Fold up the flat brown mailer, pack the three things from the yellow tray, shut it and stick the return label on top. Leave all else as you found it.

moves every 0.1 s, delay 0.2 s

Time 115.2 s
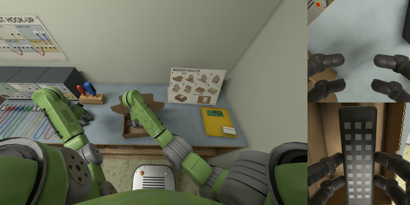C554 R475665323500600500510500400038t518474646i518527646m482527646r482473646e525618266 L398651321513599510423504564034t518525631i518475631m482475630r482525630e436613258

hold
hold
R501500499
hold
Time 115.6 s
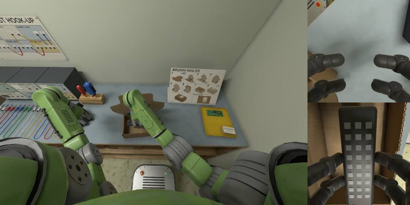C554 R474665323499600500511500401038t518474646i518527646m482527646r482473646e525618266 L398651321513599510423504564034t518525631i518475631m482475630r482525630e436613258

hold
R502499499
hold
hold
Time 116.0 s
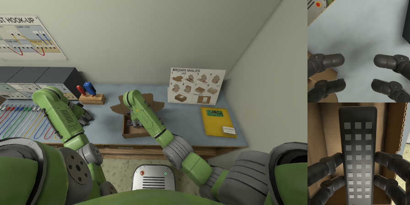C554 R474665323499600500511500401038t518474646i518527646m482527646r482473646e525618266 L398651321513599510423504564034t518525631i518475631m482475630r482525630e436613258

R501513499
R501527498
R501535498500501500500
R501534499
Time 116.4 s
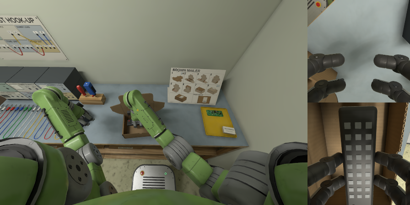C554 R475666323499600500511500401038t518474646i518527646m482527646r482473646e525619266 L398651321513599510423504564034t518525631i518475631m482475630r482525630e436613258

R501535499
R501533499
R501525499
R501516498
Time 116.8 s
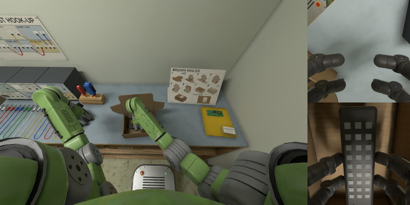C554 R475680323500600500510500400038t518474646i518527646m482527646r482473646e526625266 L398651321513599510423504564034t518525631i518475631m482475630r482525630e436613258

R501509499
R501504499
R501502499
R501500499
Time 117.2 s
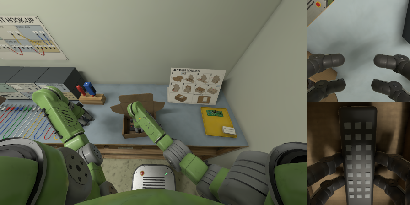C554 R475690323499600500510500400038t518474646i518527646m482527646r482473646e526628265 L398651321513599510423504564034t518525631i518475631m482475630r482525630e436613258

hold
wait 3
R501498499
hold
hold
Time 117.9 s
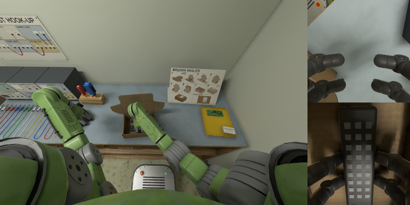C554 R475691323499600500510500400038t518474646i518527646m482527646r482473646e526629265 L398651321513599510423504564034t518525631i518475631m482475630r482525630e436613258

hold
Rt500511497i500484496m500484496r500515496
Rt500499500i500499500m500499500r500501500
Ri500501500m500501500r500499500
Rt500499500i500501500m500501500r500499500
Rt500499500i500502500m500502500r500499500
Rt500498500i500502500m500502500r500498500
Rt500494500i500505500m500505500r500494500
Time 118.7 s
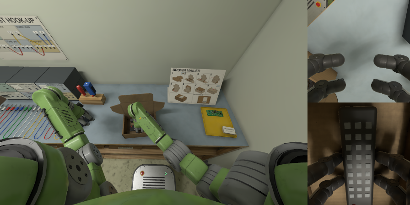C554 R475691323499600500510500400042t518471646i518530647m482529647r482471646e526629265 L398651321513599510423504564034t518525631i518475631m482475630r482525630e436613258

Rt500495500i500504500r500495500
Rm500503500
hold
hold
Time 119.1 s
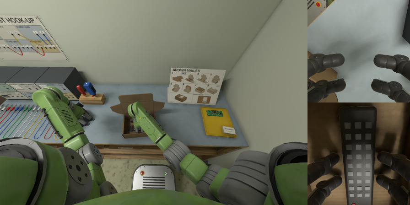C554 R475691323499600500510500400052t518466646i518534646m482534647r482466646e526629265 L398651321513599510423504564034t518525631i518475631m482475630r482525630e436613258

hold
R501495499
R501487499
R501473499
R501458499
R503448498
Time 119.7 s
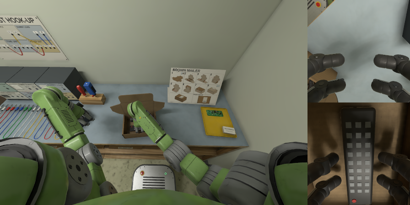C554 R475688323499600500510500400052t518466646i518534646m482534647r482466646e526628265 L398651321513599510423504564034t518525631i518475631m482475630r482525630e436613258

R507446497
R520457495
R537475491
R538490490
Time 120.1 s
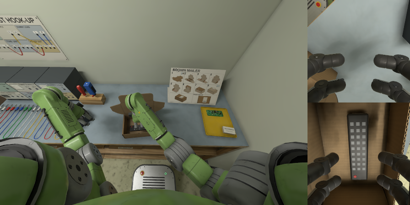C554 R476669323499600501510501400052t518466646i518534646m482534647r482466646e526622265 L398651321514599510423504564034t518525631i518475631m482475630r482525630e436613258

R522497494
R507499498
hold
R500500499500500499500
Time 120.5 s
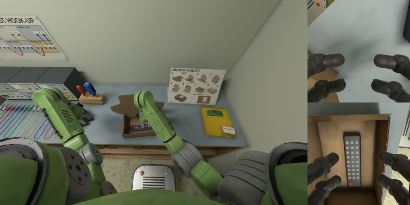C554 R487663320498600501510501400052t518466646i518534646m482534647r482466646e533620260 L397651321513599510423504564034t518525631i518475631m482475630r482525630e436613258

hold
hold
hold
hold
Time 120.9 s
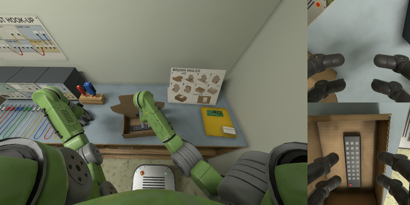C554 R488663320500600500510500400052t518466646i518534646m482534647r482466646e533620260 L398651321514599510423504564034t519525631i518475631m482475630r482525630e436613258

R502500499
hold
hold
hold
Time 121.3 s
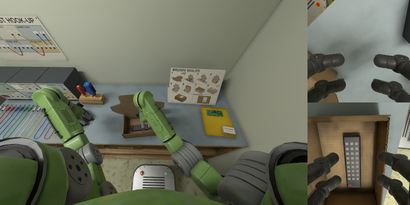C554 R488663320500600500510500400052t518466646i518534646m482534647r482466646e533620260 L397651321513599510423504564034t518525631i518475631m482475630r482525630e436613258

hold
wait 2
R504499499500501500500t500499500i500501500m500501500
R522500501500507500500t500494500i500506500m500506500r500494500
R543502502501514500500t500488500i500512500m500512500r500488500
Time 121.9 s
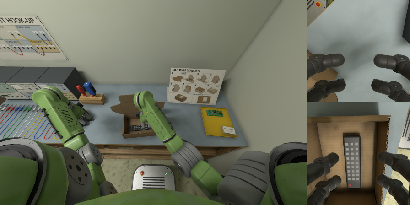C554 R488663320500600500510500400052t518466646i518534646m482534647r482466646e533620260 L398651321513599510423504564034t518525631i518475631m482475630r482525630e436613258

R555503502501518500500t500484500i500516500m500516500r500483500
R557502502502519500500t500487500i500513500m500513500
R556502501502519499500t500493500i500508500m500508500r500492500
R555502500501519499500
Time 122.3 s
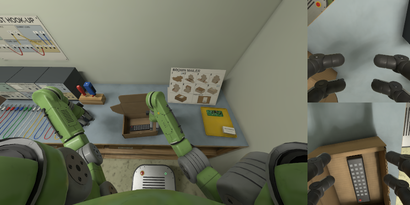C554 R502664321499600501494501400074t518455647i518544647m482544647r482456647e540622256 L398651321514599510423504564034t518525631i518475631m482475630r482525630e436613258

R556502500501519499500
R556502499501519500500
R556502497501519500500
R556502497501519499500
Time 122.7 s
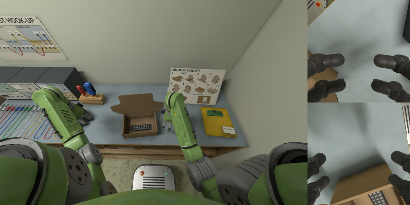C554 R527664322500600504464503407088t518448647i518552647m482552647r482448647e546624249 L397651321514599510423504564034t518525631i518475631m482475630r482525630e436613258

R556502497502519499500
R556502496502518500500
R555502496501518500500
R556502496501519500500
